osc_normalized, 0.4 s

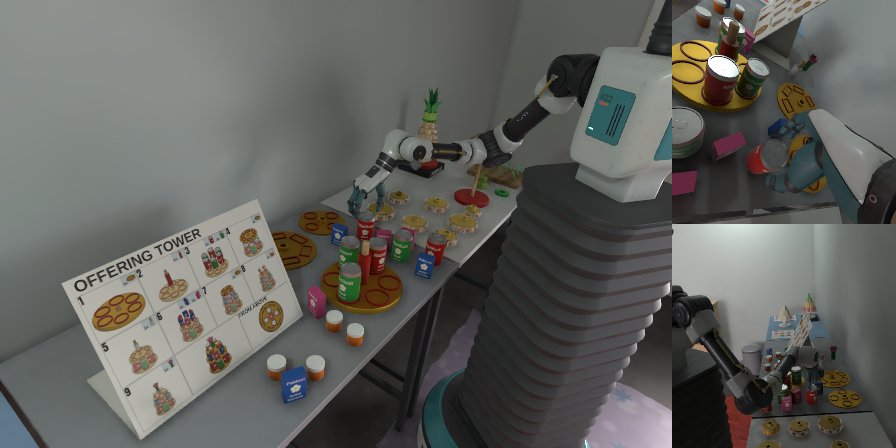R 441 -381 103, 0 0 -100, 97 24 0, 67, tips 14 6 124, 23 87 125, 6 88 125, -10 40 66, -21 39 59. Base. Camera 916 675 721, -29 -81 -50, -95 30 6

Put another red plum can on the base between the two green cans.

[0.001, 0.001, -0.126, 0.000, 0.000, 0.000, -0.40, 0.000, 0.000, 0.000, 0.000, 0.000, 0.000, 0.000, 0.000, 0.000, 0.000, 0.000, 0.000, 0.000, 0.000, 0.000, 0.000, 0.000, 0.000]
